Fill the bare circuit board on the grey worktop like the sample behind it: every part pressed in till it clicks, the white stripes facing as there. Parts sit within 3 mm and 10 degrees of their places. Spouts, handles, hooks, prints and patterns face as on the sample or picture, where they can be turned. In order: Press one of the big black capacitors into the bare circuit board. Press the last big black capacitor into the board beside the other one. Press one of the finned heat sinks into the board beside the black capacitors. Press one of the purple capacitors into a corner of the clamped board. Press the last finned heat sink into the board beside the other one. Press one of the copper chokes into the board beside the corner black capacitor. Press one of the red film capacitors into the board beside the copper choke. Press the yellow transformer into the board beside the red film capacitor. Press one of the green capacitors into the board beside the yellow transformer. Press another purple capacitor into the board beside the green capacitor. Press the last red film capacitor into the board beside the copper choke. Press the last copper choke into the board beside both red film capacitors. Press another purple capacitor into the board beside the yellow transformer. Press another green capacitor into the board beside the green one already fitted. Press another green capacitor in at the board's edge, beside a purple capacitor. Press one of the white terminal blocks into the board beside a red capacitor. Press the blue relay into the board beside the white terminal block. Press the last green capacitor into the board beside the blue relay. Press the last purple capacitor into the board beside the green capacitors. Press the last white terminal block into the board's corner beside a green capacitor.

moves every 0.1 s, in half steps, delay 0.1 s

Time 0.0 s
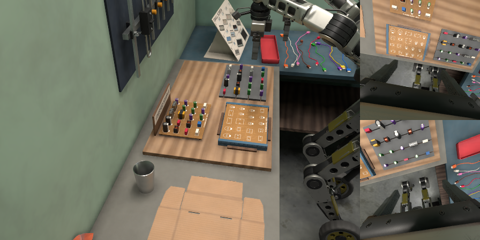C537 R618665618500600500526500597110e664622672 L570649546500600500526500597110e618607494

hold
B500500502
B500500509
B500500518
B500500527
L501500498 B500500536
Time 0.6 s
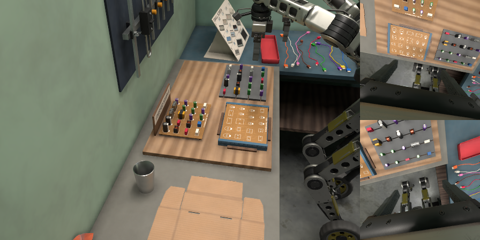C537 R617665616500600500523500597110e661622671 L571649543500600500523500597110e620607492

L501500498 B500500544
R499500497 B500500552
B500500559
L501500498 B500500565
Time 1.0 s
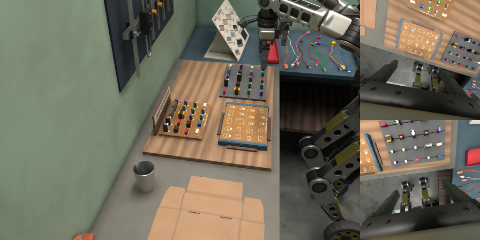C537 R610665605500600500511500599110e647622665 L574649527500600500511500599110e629607482

B500500571
B500500575
B500500579
B500500582
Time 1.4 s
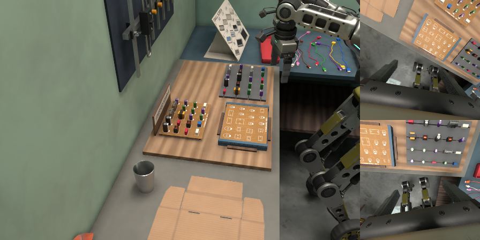C537 R603665585500600500491500600110e627622652 L584649501500600500490500600110e647607469

L501500498 B500500583
B500500584
B500500584
B500500582
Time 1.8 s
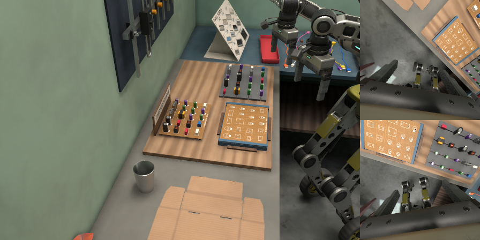C537 R600665560500600500467500594110e607622631 L602649474500600500466500594110e671607458

B500500580
R500500500 B500500577
B500500572
B500500567
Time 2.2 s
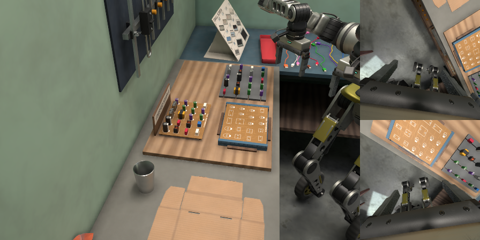C537 R603665536500600500445500584110e593622607 L626649453500600500445500583110e697607454

L497500501 B500500561
B500500554
B500500547
B500500539
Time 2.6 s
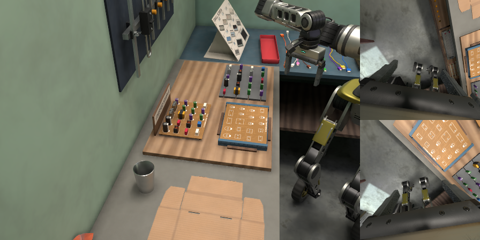C537 R610665517500600500430500571110e585622582 L648649440499600500429499571110e719607456

R499500502 L499500502 B500500530
B500500521
B500500512
R499500502 L497500501 B503500504
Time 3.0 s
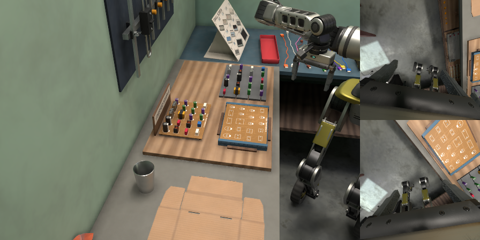C537 R614665511500600500424500565110e584622575 L658649437499600500424499565110e726607457

B513500500
B529500500
B544500500
B551500500
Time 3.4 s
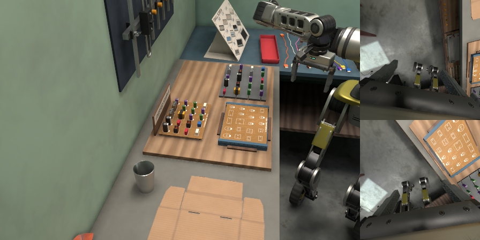C537 R611664507500600500424500565110e581622570 L655648433499600500423500564110e723607453

B550500500
B540500500
B524500500
B507500497
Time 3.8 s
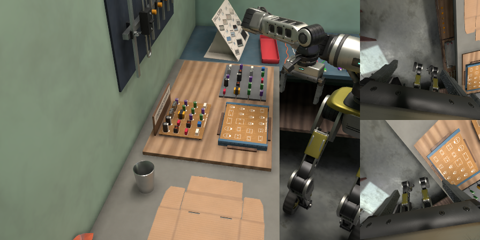C537 R597665490500600500424500565110e567622555 L641649416500600500423500564110e710607438

B498500488
B497500474
R497500501 L497500501 B499500459
B501500447
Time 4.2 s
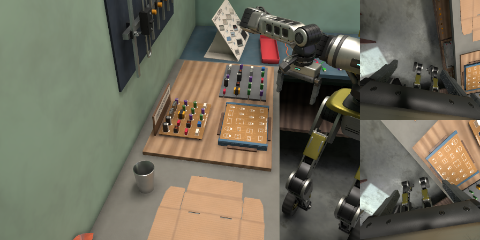C537 R595664492500600500426500567110e567622558 L637648417499600500426500567110e705607436

L497498501 B501500437
B500500430
R499500502 L497500501 B500500426
B500500425
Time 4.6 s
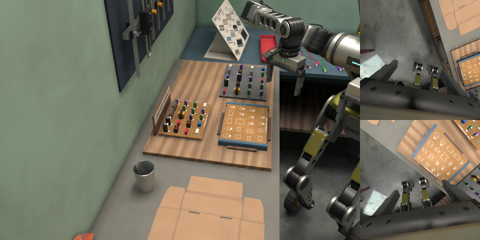C537 R587665509500600500439500579110e572622578 L615648427500600500439500579110e686607434

B500500427
B500500432
B500500441
B500500451
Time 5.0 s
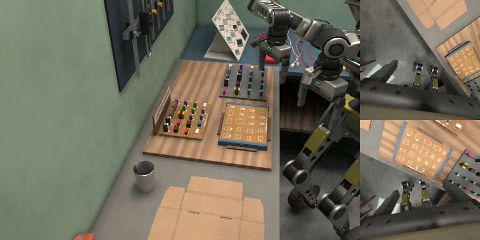C537 R583664531500600500458500591110e583622602 L592648445500600500457500590110e662607436

R501500498 L503500499 B500500464
B500500478
L502500496
R500500496 L502500496
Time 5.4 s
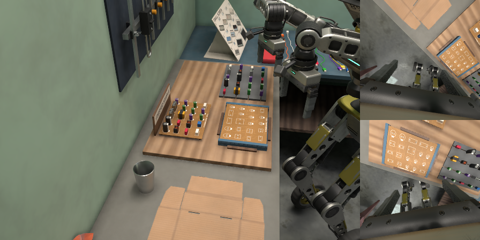C537 R583665542500600500468500595110e590622613 L582648456500600500468500595110e651607439

hold
hold
hold
R502510516500518500460
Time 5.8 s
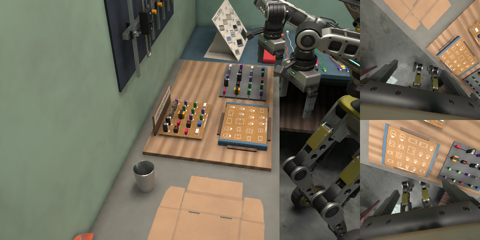C537 R583665541500600500468500595110e590622612 L582648456500600500468500595110e651607438

R504520532500536500460
R507528546500550500460
R508530549500556500475
R508528547500554500500
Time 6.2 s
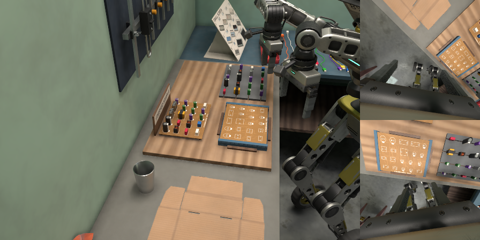C537 R583668547500600500490500600055e592624618 L582648456500600500468500595110e651607438

R505524539500544500500e520508541
R503514523500526500500
hold
hold
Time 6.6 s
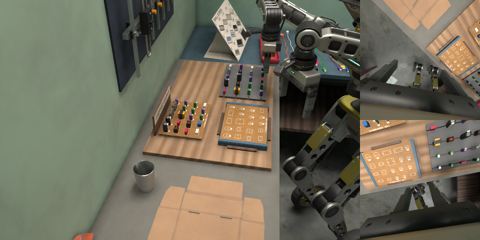C537 R585673555500600500522500598045e596626626 L582648456500600500468500595110e651607438

hold
hold
hold
hold
R484524508
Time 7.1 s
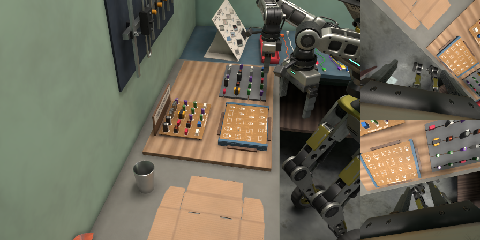C537 R585673555500600500522500598045e596626626 L582648456500600500468500595110e651607438

R469550517
R455572524
R450578527
R453574524
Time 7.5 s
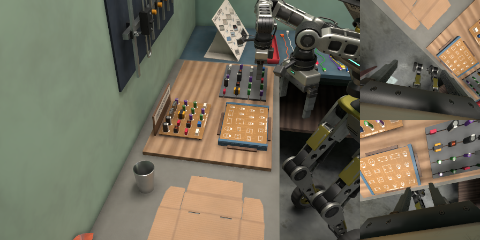C537 R578684559500600500522500598045e595631628 L582648456500600500468500595110e651607438

R462560519
R477534512
R493512506
hold
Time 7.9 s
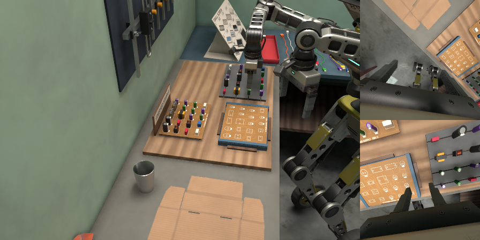C537 R571695562500600500522500598045e594638631 L582648456500600500468500595110e651607438

hold
hold
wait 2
R491488516500500500492
R482476538e519496523
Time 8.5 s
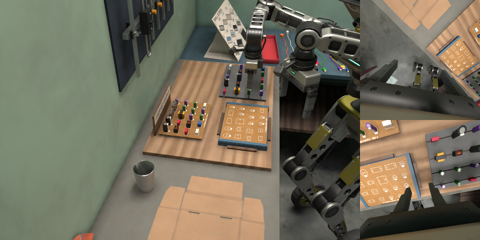C537 R571695563500600500522500598043e594638631 L582648456500600500468500595110e651607438

R468480565e531498539
R461490583
R456498594
R455500596500502500500
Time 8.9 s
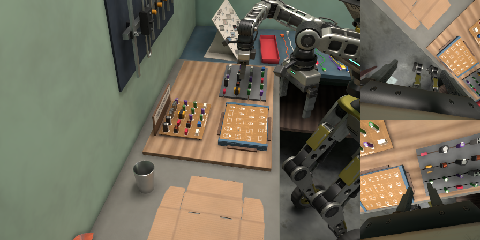C537 R564691577500600499522500598037e600638638 L582648456500600500468500595110e651607438

R456502594
R458506591
R464520580
R472540562
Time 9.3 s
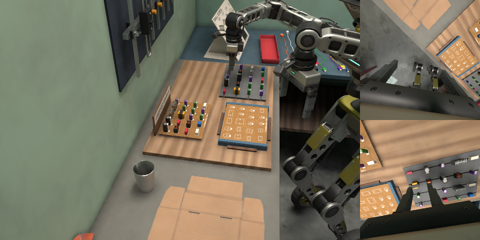C537 R555692597500600499523501597037e607643645 L582648456500600500468500595110e651607438

R483560536
R495572513
R499564502
R500546500
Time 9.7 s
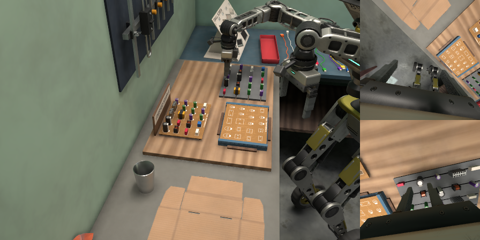C537 R552705603500600500522500597037e609647648 L582648456500600500468500595110e651607438

R500522500
hold
R501500498
hold
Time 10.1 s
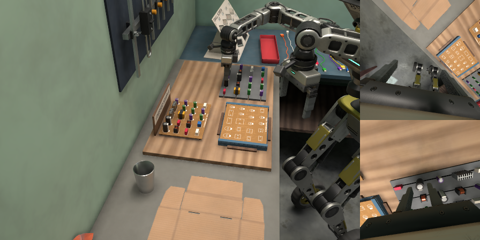C537 R552709603500600500523500597037e609648648 L582648456500600500468500595110e651607438

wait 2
R498516499
R497532501e495498496
R499534502
R500524500
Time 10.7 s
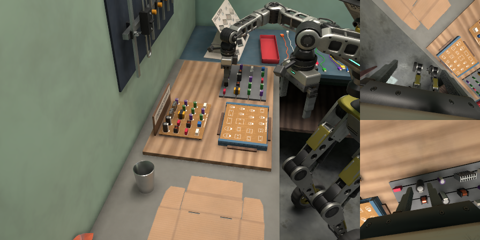C537 R552713603500600500523500597037e608648647 L582648456500600500468500595110e651607438

hold
R500504500
hold
R500500500500500500463
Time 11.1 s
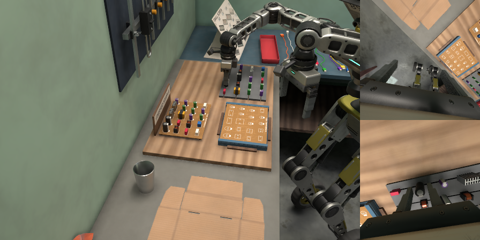C537 R552716603500600500523500597037e608649647 L582648456500600500468500595110e651607438

hold
hold
hold
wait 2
R500474496
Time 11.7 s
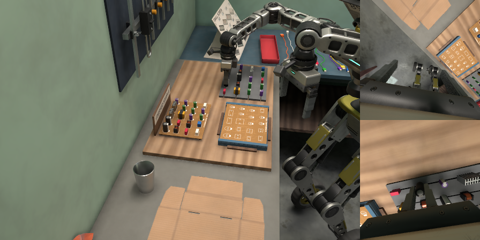C537 R552716603500600500523500597022e608649647 L582648456500600500468500595110e651607438

R499448487
R494444456
R491460424
R488480399
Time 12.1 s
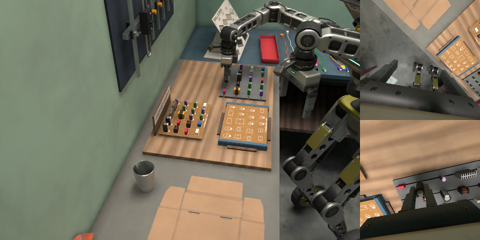C537 R551707597500600500523500597022e604646643 L583648456500600500468500595110e651607438

R488494389e443476435
R490500385
R487498386
R487500386
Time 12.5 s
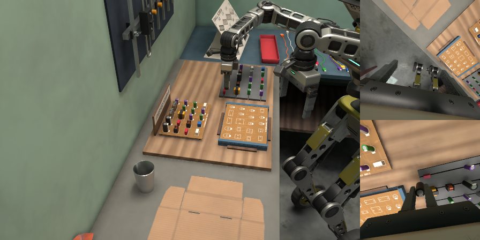C537 R549705577500600500523500597022e594642632 L582649456500600500468500595110e651607439

R487500386
R488500384
R490500385
R489500387
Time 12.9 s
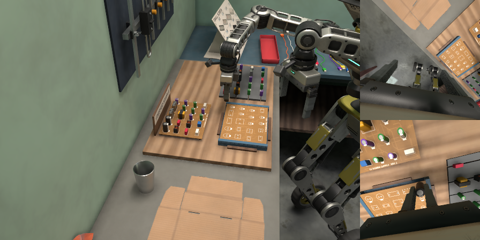C537 R546705553500600500523500597022e584641613 L582648456500600500468500595110e651607439

R487500386e481498390
R487500386
R487500386
R487504391
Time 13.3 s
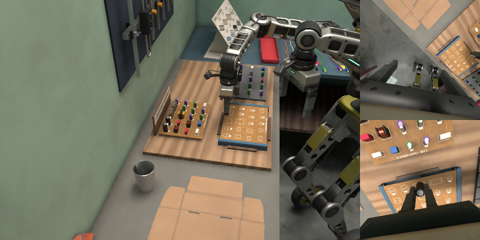C537 R544705528501600500523500597022e580642590 L582648456500600500468500595110e651607439

R488510399
R493520428
R496526459
R495518485
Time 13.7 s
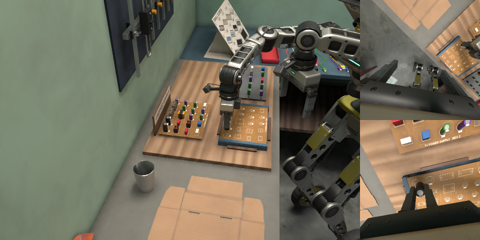C537 R542707508501600500523500597022e583646566 L582648455500600500468500595110e651607438

R497508497
hold
hold
hold
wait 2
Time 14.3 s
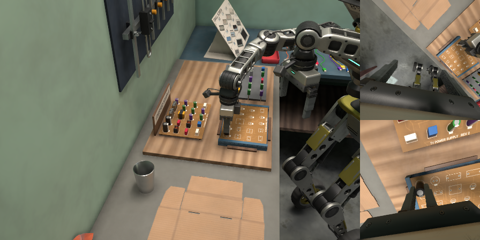C537 R541710506500600500523500597022e584648564 L582648456500600500468500595110e651607438

R500504500
R500512500
R500518500
R500522500
R500526500
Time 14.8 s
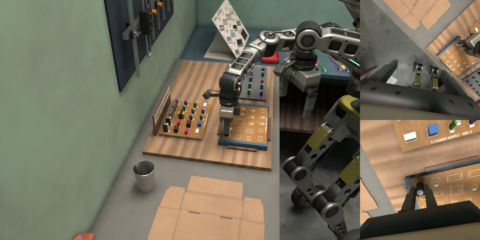C537 R541711506500600499523501597022e584649564 L583648456500600500468500595110e651607438

R499532502
R499530502
hold
hold
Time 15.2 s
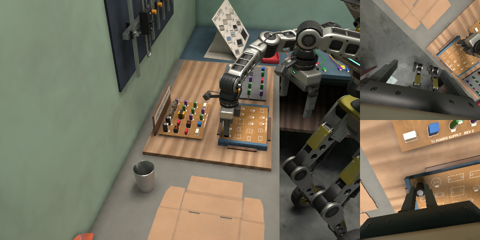C537 R541713505500600499523501597022e584650563 L583648456499600500468500595110e651607438

R499514502
R499504502
R499502502
R499502502500500500510
R499502502500500500507
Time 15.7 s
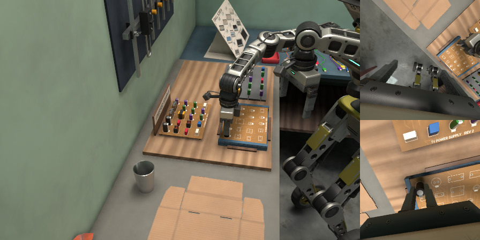C537 R541713505500600499523501597022e584650564 L582649456500600500468500595110e651608438

hold
hold
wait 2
R500470500
R502442505500502500500
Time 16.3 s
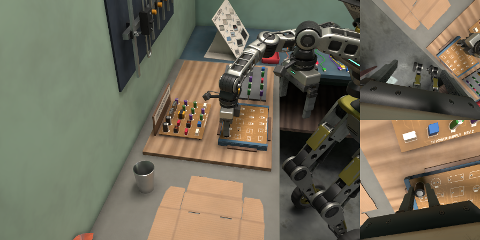C537 R541713506500600499523501597029e584650564 L582648456500600500468500595110e651607439

R508434527500512500500
R514448556500528500509
R519468584500550500500
R525486601501570498500
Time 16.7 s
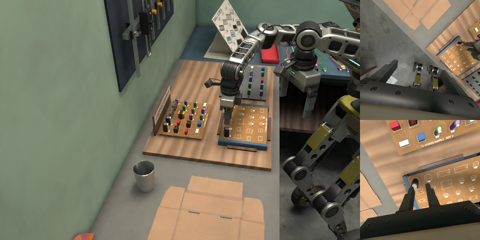C537 R543701511500600500532501595037e582642572 L582648456500600500468500595110e651607438

R528496609501588498500e502470618
R528500609501598498500
R528502609500602500500
R529502612500602500500
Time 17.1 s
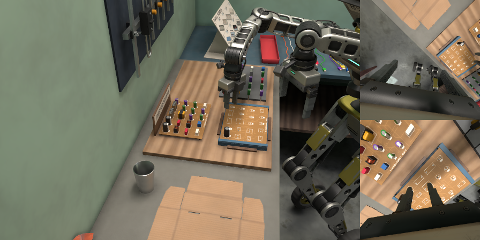C537 R548699534500600500580500560038e582636597 L582648456500600500468500595110e651607438

R529500612501602498500
R527500611501602498500e541492598
R528500609501602498500
R528500609501602498500
